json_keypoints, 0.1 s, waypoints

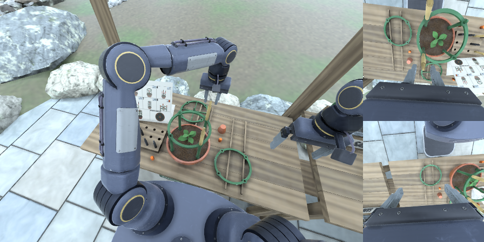R 321 -260 483, 0 0 -100, 0 100 0, 110. L 513 19 425, 0 0 -100, 0 100 0, 36. Base. Camera 42 19 899, 56 16 -81, 28 -96 0
{"right": {"points": [320.8, -260.3, 603.0, 320.6, -325.4, 483.0, 320.6, -195.4, 482.9]}, "left": {"points": [512.7, 19.4, 544.8, 513.0, 47.3, 424.8, 512.9, -8.4, 424.8]}, "base": [0.0, 0.0, 0.000]}

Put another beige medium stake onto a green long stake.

{"right": {"points": [321.0, -260.5, 602.8, 320.9, -325.6, 482.9, 320.8, -195.6, 482.8]}, "left": {"points": [507.2, 40.5, 572.1, 506.8, 68.1, 452.1, 506.7, 12.3, 452.2]}, "base": [0.3, -0.2, 0.000]}
